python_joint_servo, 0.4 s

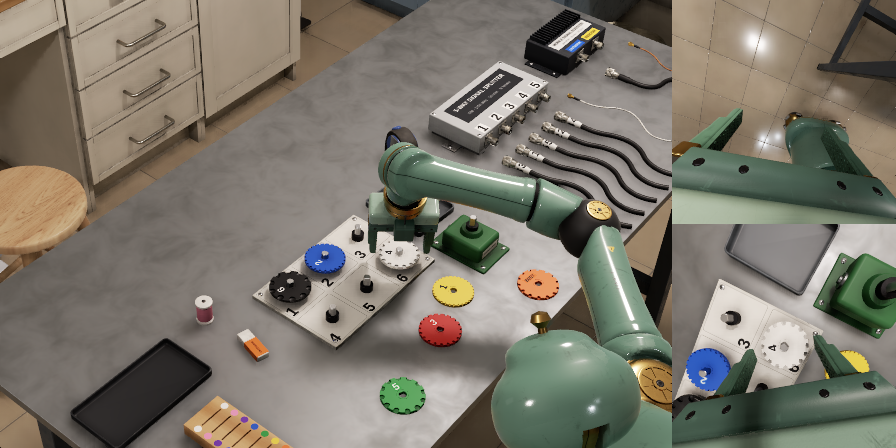R joints 126 60 -92 81 121 -120 120, 642 -468 848, 12 -22 -97, -87 -50 1, 80. L joints 88 82 -56 137 136 -122 96, 421 332 782, 0 0 -100, 0 -100 0, 110. Torso joints 87. Camera 58 810 2121, 36 -66 -66, -87 -50 2
right.servo_j([2.207, 1.045, -1.611, 1.409, 2.118, -2.100, 2.097])
right.gripper.move(0.080)
left.servo_j([1.539, 1.432, -0.980, 2.396, 2.369, -2.122, 1.680])
left.gripper.move(0.110)
torso.move(0.087)

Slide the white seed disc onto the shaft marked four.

right.servo_j([2.170, 1.058, -1.609, 1.429, 2.080, -2.055, 2.085])
